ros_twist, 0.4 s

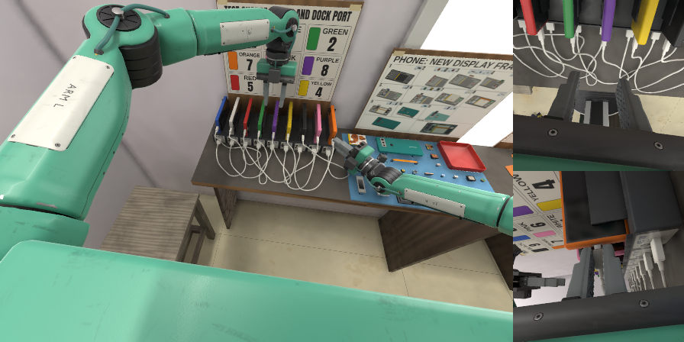R 692 -208 82, 71 70 1, 1 0 -100, 11. L 708 32 222, -17 1 -99, -10 -99 1, 40. Base. Camera 128 8 630, 58 8 -81, 14 -99 0

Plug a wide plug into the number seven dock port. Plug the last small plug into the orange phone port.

right_twist: {linear: {x: 0.024, y: -0.006, z: 0.004}, angular: {x: 0.00, y: 0.00, z: 0.00}}
right_gripper: {position: 0.000}
left_twist: {linear: {x: -0.001, y: 0.000, z: 0.001}, angular: {x: 0.00, y: 0.00, z: 0.00}}
left_gripper: {position: 0.040}
cmd_vel: {linear: {x: -0.001, y: 0.000}, angular: {z: -0.001}}
